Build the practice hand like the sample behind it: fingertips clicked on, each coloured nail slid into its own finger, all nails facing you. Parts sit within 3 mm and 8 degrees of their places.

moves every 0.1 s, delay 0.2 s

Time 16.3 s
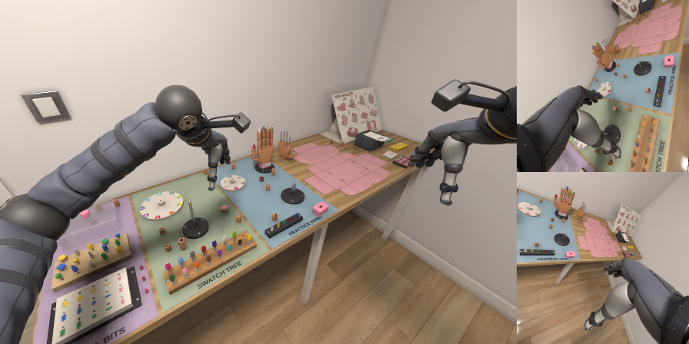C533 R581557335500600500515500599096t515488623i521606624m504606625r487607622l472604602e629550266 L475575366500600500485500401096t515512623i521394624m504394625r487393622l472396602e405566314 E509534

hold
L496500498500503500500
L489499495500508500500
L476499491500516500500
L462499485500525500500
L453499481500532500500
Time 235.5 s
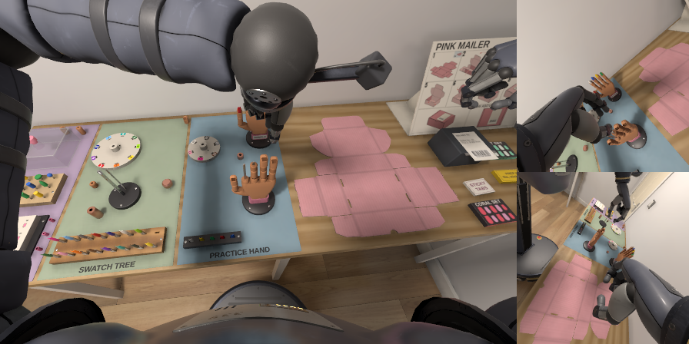C555 R603566333500600500400500508014t517526606i517567608m506543574r490540566l479539560e636539260 L507571325501600502501502400022t515472624i524435626m507435625r490460566l479461560e428523316 E500556

B500500431
R501500499 B500500426
B500500422
B500500420
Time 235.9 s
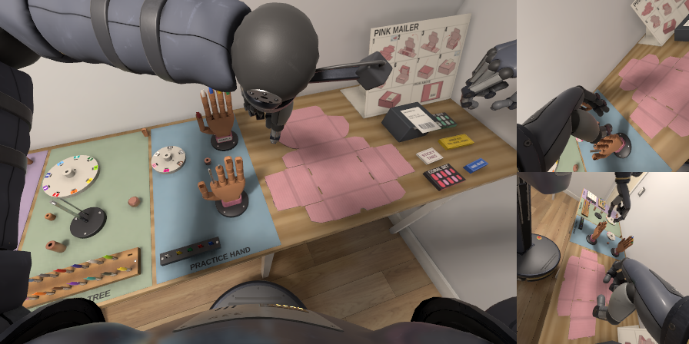C555 R603566332500600500400500508014t517526606i517567608m506543574r490540566l479539560e635539264 L507571325501600502501502400022t515472624i524435626m507435625r490460566l479461560e425523314 E500556

B500500419
R499499499 B500500419
B500500421
B500500424
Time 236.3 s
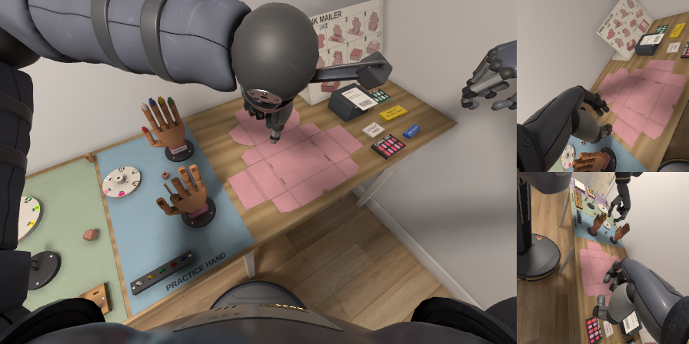C555 R603566332500600500400500508014t517526606i517567608m506543574r490540566l479539560e635539264 L507571325501600502501502400022t515472624i524435626m507435625r490460566l479461560e425523313 E500556

B500500427
L500500500 B500500432
B500500438
R499500500 B500500445
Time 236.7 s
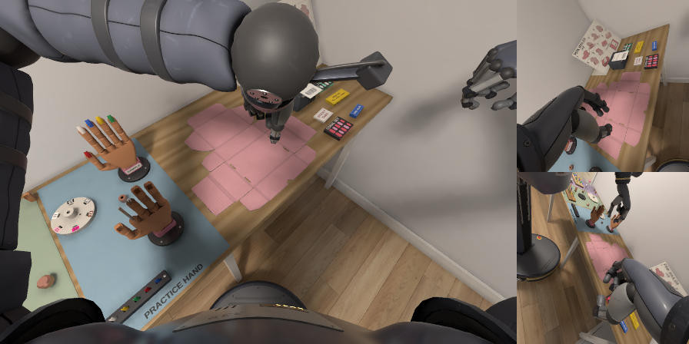C555 R603566332500600500400500508014t517526606i517567608m506543574r490540566l479539560e635539264 L507571325501600502501502400022t515472624i524435626m507435625r490460566l479461560e425523314 E500556

B500500452
B500500461
L498500500 B500500470
R498500501 B500500480
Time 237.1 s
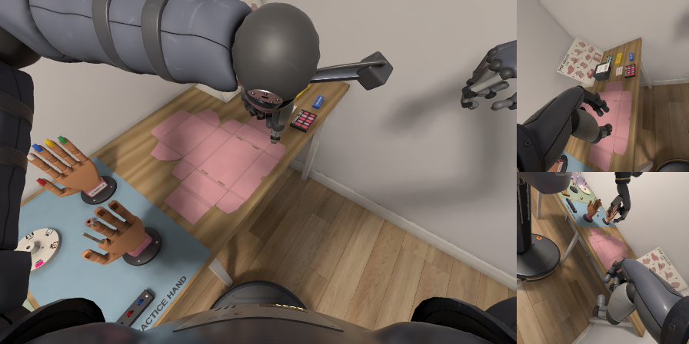C555 R603566332500600500400500508014t517526606i517567608m506543574r490540566l479539560e636540262 L508571325501600502501502400022t515472624i524435626m507435625r490460566l479461560e427523315 E500556

B500500490
R498499501 B497500498
B489500503
L499499499 B477500508
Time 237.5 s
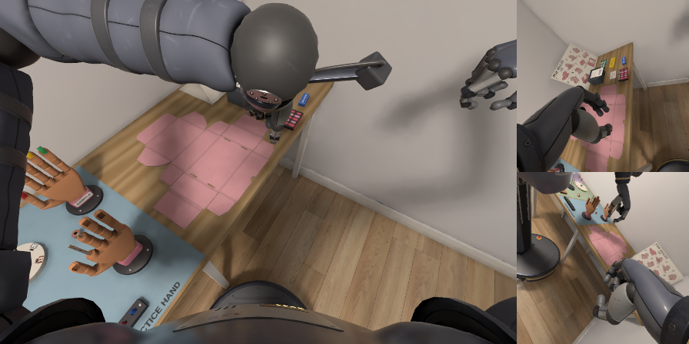C555 R602566333500600500400500508014t517526606i517567608m506543574r490540566l479539560e636539260 L507572325501600502501502400022t515472624i524435626m507435625r490460566l479461560e428523316 E500556

B465500512
B454499515
B446499517
B440499518
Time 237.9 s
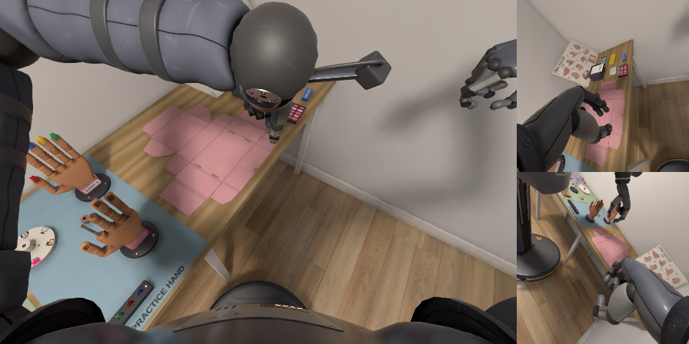C555 R602566333500600499400500508014t517526606i517567608m506543574r490540566l479539560e636539261 L507572325501600502501502400022t515472624i524435626m507435625r490460566l479461560e428523318 E500556

L500500499 B437499519
B436499520
R500500500 B437499519
R500500500 B441499518
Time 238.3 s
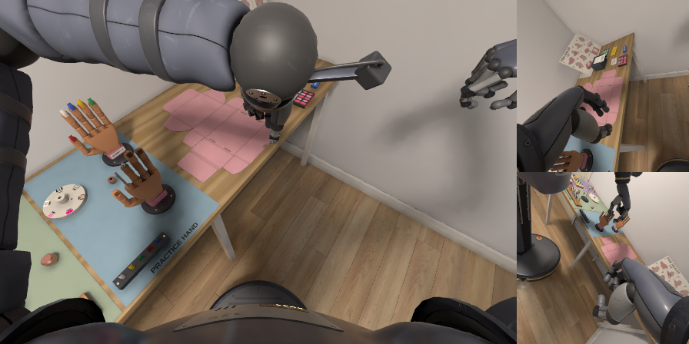C555 R602566333500600500400500508014t517526606i517567608m506543574r490540566l479539560e636539260 L507571325501600502501502400022t515472624i524435626m507435625r490460566l479461560e428523316 E500556

B447499516
B456499513
B466499510
B477500506
